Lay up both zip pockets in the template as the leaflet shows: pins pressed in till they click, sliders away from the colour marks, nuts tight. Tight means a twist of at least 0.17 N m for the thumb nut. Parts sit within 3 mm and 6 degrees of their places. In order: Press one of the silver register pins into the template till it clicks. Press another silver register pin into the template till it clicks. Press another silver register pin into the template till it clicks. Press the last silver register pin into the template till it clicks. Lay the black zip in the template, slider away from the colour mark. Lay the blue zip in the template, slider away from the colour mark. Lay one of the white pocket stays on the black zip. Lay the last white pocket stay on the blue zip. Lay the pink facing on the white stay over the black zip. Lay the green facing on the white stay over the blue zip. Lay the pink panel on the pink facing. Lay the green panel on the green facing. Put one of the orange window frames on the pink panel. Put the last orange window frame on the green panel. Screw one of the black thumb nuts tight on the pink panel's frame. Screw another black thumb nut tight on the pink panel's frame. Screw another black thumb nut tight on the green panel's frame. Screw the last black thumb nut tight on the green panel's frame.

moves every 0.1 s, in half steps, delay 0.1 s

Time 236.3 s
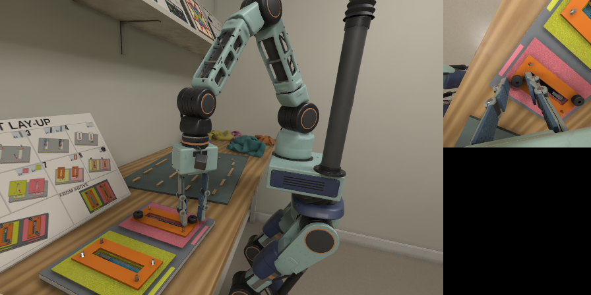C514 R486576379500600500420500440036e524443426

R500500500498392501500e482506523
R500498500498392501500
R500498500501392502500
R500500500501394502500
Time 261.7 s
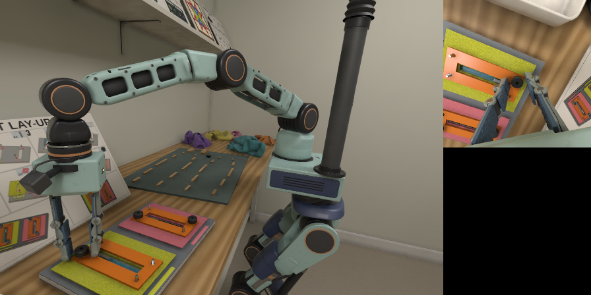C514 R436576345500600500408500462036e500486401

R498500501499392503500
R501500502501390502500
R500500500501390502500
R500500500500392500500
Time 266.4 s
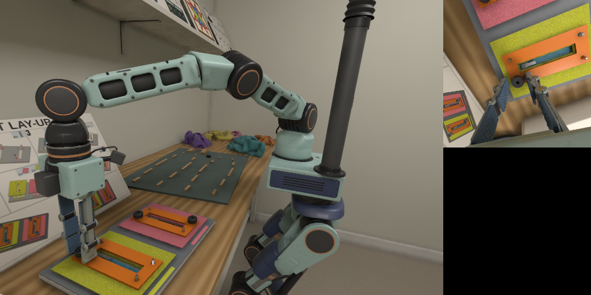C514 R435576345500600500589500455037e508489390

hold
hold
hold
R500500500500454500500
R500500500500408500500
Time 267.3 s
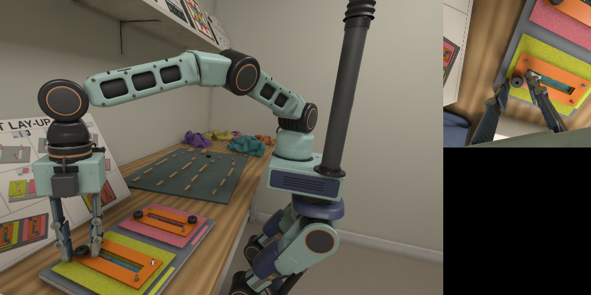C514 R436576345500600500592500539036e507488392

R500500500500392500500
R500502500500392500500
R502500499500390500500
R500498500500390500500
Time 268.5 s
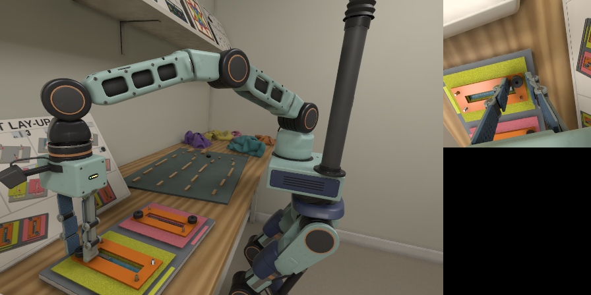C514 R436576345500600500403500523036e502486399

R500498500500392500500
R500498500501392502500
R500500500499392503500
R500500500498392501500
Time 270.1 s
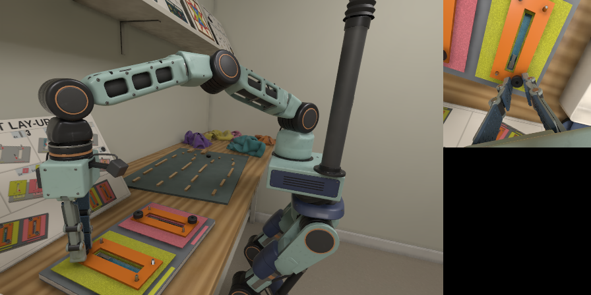C514 R436576345500600500524500403023e496487406

hold
R500498500500500500494
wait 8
R500498500500546500500
R500498500499592498500
R500498500499608498500
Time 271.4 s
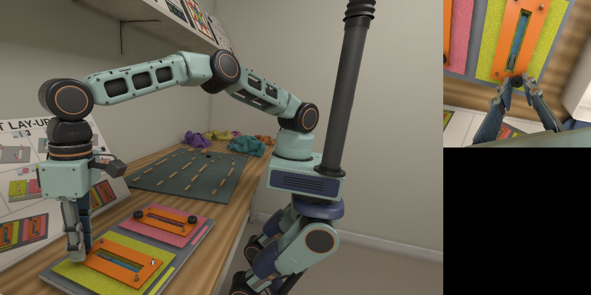C514 R436576345500600500510500401023e497487405

R500498500500608500500
R500498500500610500500
R500498500500610500500
R500498500500608500500
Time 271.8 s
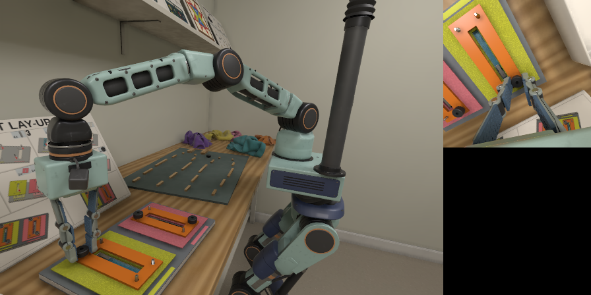C514 R436576345500600500433500425023e498486403

R500498500500608500500
R500498500502608499500
R500498500501610497500
R500498500499608498500e513500483
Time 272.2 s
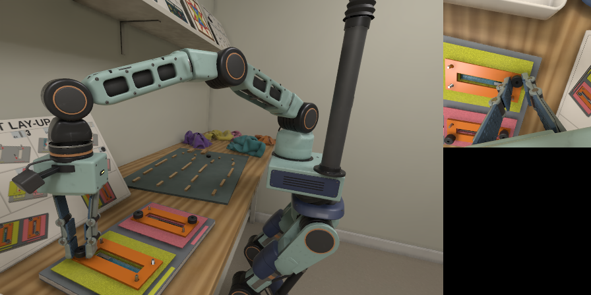C514 R436576345500600500400500499023e501486401

R500500500500608500500
R500500500500608500500
R500500500500608500500
R500500500500610500500
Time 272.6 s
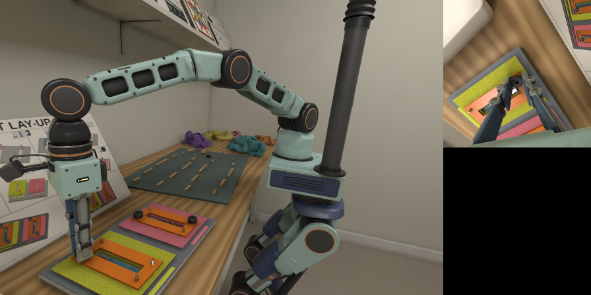C514 R436576345500600500432500573023e503486397

R500500500500608500500
R500500500499608498500
R500500500499610498500
R500500500500610500500
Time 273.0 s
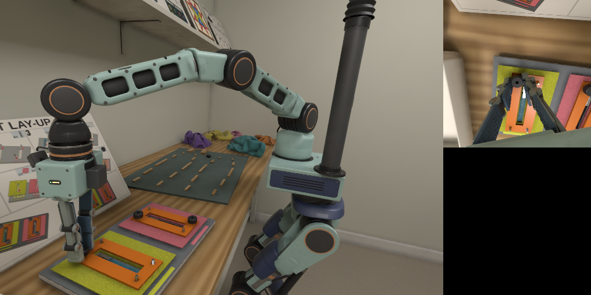C514 R436576345500600500509500600023e505486395

R500500500502608499500
R500500500502608499500
R500502500500610500500
R500502500500608500500
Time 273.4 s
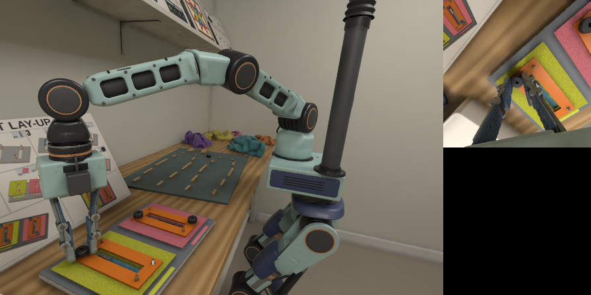C514 R436576345500600500580500560023e507487392

R500502500502608499500
R500502500502608499500
R501502502500602500514
R499502503500562500513
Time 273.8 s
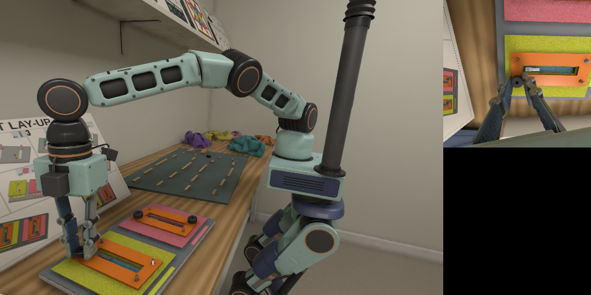C514 R436576345500600500598500481023e508488390

hold
R500500500
hold
hold
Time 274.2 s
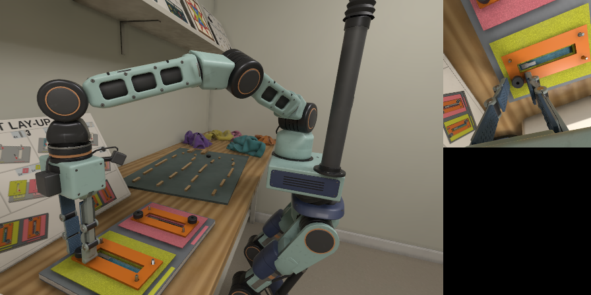C514 R436576345500600500589500455036e509488390

hold
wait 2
R500500500500454500500
R500500500500406500500
R499498498500392500500
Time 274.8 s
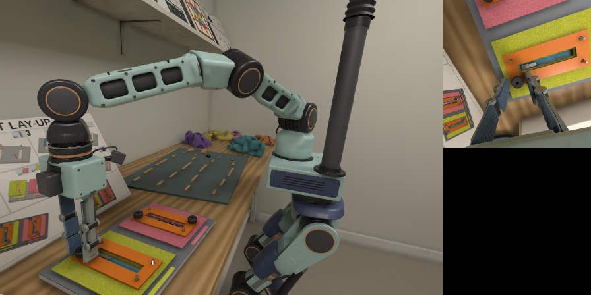C514 R436576345500600500595500468036e509488390

R500498500500392500500
R500500500498390501500e494494506
R500500500498392501500
R500500500500392500500
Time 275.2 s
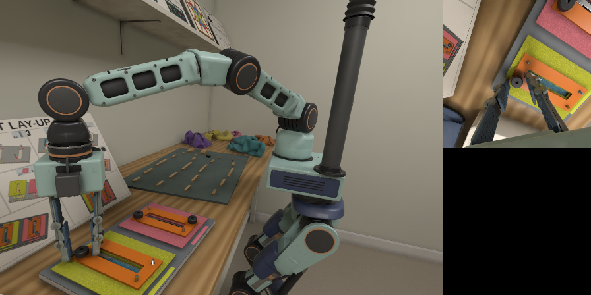C514 R436576345500600500587500549036e507487392

R500500500500390500500
R500500500500390500500
R500500500500394500500
R500500500500392500500
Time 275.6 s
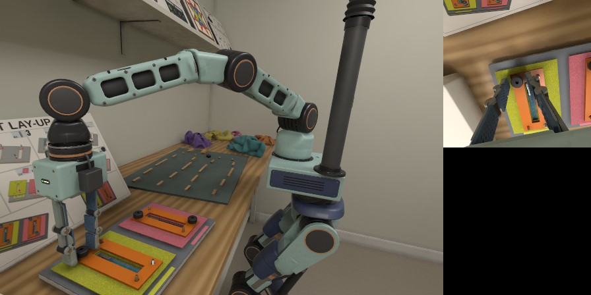C514 R436576345500600500522500598036e505486395

R500500500501392502500
R500498500500392500500
R500498500500392500500
R498500501500392500500
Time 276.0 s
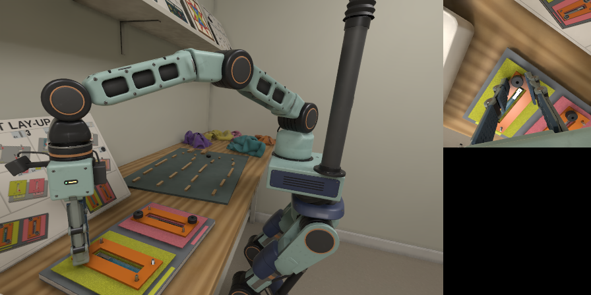C514 R436576345500600500443500582036e503486397

R502500499498392501500
R500500500500392500500
R500500500501392502500
R500502500500392500500
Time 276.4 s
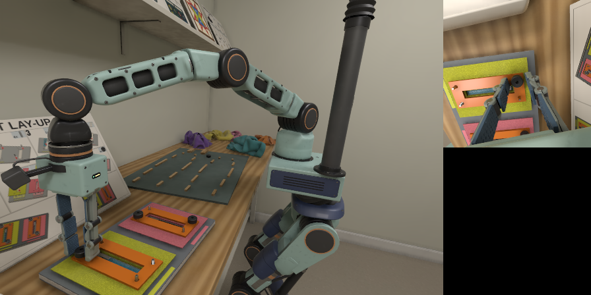C514 R436576345500600500401500513036e501486400

R500498500500390500500
R500500500500390500500
R502500499498392501500
R500500500498392501500
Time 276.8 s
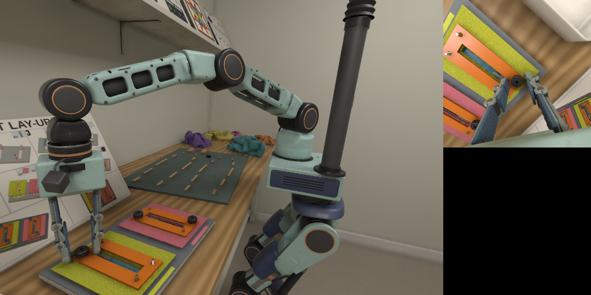C514 R436576345500600500424500435036e499487402

R501498502501392502500
R502500499501392502500
R500500500500398500500
R498502501500436500500
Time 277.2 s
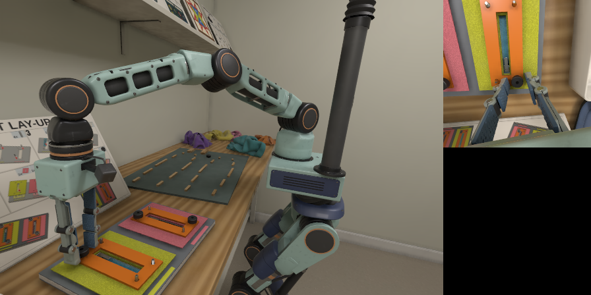C514 R436576345500600500496500400036e497487405

R500502500
hold
R500498500500500500482
hold
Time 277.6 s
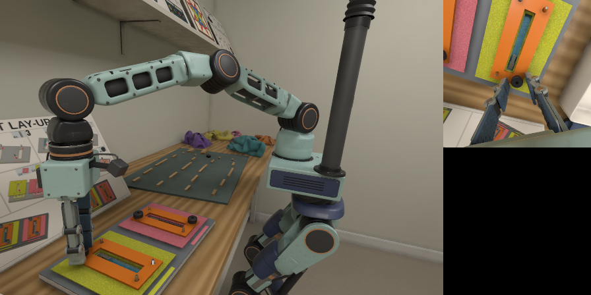C514 R436576345500600500524500403036e496487406

hold
hold
hold
hold
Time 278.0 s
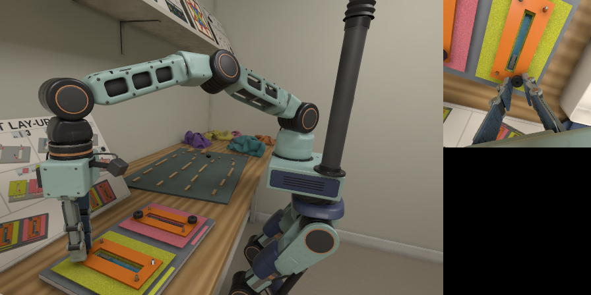C514 R436576345500600500525500403023e496487406

R500502500500500500494
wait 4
R500502500500548500500
R500502500499594498500
R500502500499608498500
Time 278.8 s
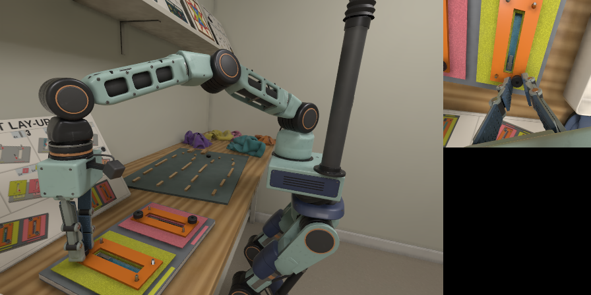C514 R436576345500600500500500400023e497487406

R500502500500608500500
R500502500500608500500
R500502500500610500500
R500502500502608499500e514500480
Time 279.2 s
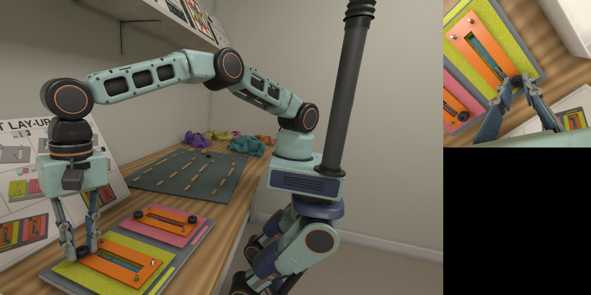C514 R436576345500600500426500433023e498486403

R500502500501608497500
R500502500499610498500
R501502502500610500500
R500502500502610499500
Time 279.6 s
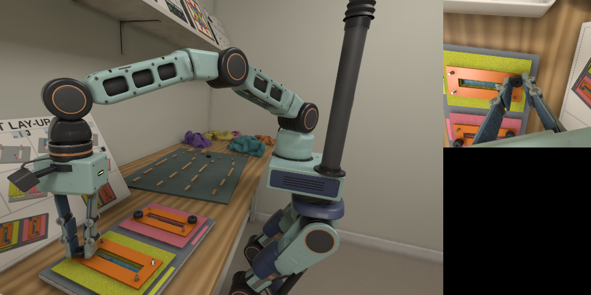C514 R436576345500600499400500510023e501485400

R500502500501608497500
R501502502499608498500
R501502502500608500500
R501502502502610499500
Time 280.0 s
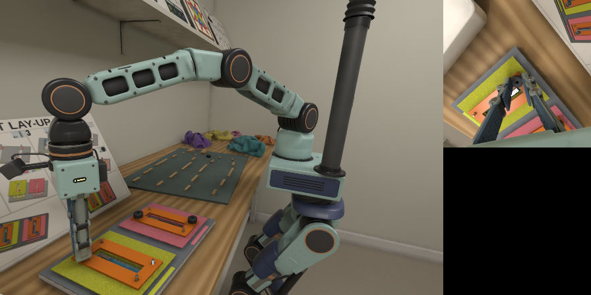C514 R436576345500600500440500580023e503485398

R500504500501610497500
R501504502499608498500
R501504502500608500500
R500504500500610500500
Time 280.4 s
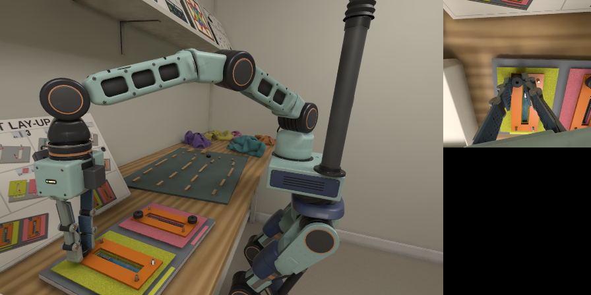C514 R436576345500600500519500598023e505486395

R500504500502610499500
R500504500502608499500
R500504500500608500500
R500504500500610500500e511508482
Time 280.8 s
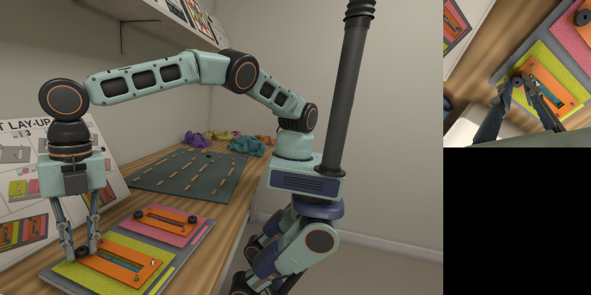C514 R436576345500600500586500552023e506487393

R500504500500610500500
R500504500502608499500
R500504500502602499514
R498504501500562500513
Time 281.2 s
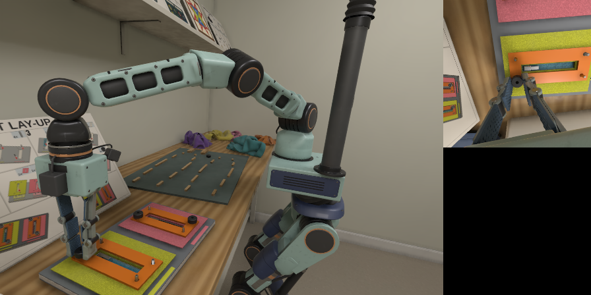C514 R436575345500600500596500472023e509488390

R498504501500520500500
R500500500
hold
hold
hold
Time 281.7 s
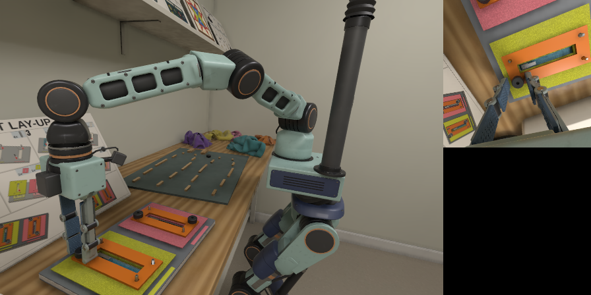C514 R436576345500600500589500455036e509489389

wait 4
R500502500
hold
hold
R500500500500454500500
R500500500500408500500
R500500500500392500500
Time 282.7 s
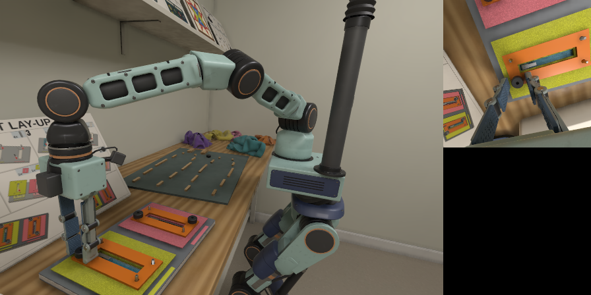C514 R436576345500600500595500468036e509489390

R500500500500390500500
R498500501500392500500
R498500501498390501500
R500500500498390501500
